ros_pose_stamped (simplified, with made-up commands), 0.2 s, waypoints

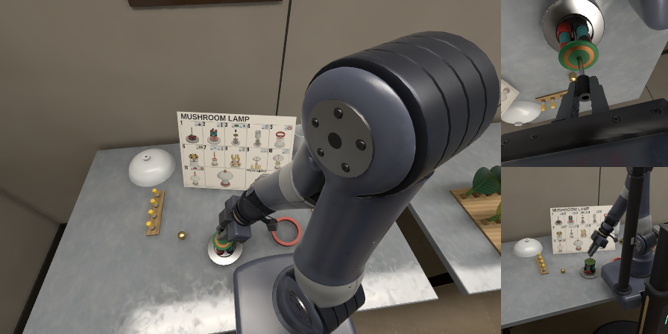R 246 202 143, 0 53 -85, -100 0 0, 18. Base. Head -7 53. Camera 14 145 750, 60 -7 -80, -12 -99 0
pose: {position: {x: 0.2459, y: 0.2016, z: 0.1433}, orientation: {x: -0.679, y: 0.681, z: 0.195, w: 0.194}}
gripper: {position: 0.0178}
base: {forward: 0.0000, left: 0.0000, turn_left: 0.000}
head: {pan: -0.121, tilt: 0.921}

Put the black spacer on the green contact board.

pose: {position: {x: 0.2457, y: 0.2006, z: 0.1385}, orientation: {x: -0.675, y: 0.686, z: 0.191, w: 0.194}}
gripper: {position: 0.0000}
base: {forward: -0.0002, left: 0.0000, turn_left: 0.000}
head: {pan: -0.132, tilt: 0.908}
